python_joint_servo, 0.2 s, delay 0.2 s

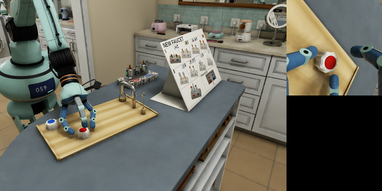R joints 11 37 105 27 -15 43, 625 -161 888, 65 -26 -71, 1 -93 36, 62, tips 0 -39 146, 34 19 147, -34 19 146. Torso joints 266. Camera 1140 -494 1292, -55 70 -45, 79 62 0
arm.servo_j([0.190, 0.648, 1.825, 0.468, -0.266, 0.744])
arm.gripper.move(0.062)
arm.move_thumb(0.000, -0.039, 0.146)
arm.move_index(0.034, 0.019, 0.147)
arm.move_middle(-0.034, 0.019, 0.146)
torso.move(0.266)

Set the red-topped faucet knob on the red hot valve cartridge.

arm.servo_j([0.191, 0.681, 1.790, 0.466, -0.266, 0.746])
arm.gripper.move(0.061)
arm.move_index(0.033, 0.019, 0.146)
arm.move_middle(-0.034, 0.020, 0.146)
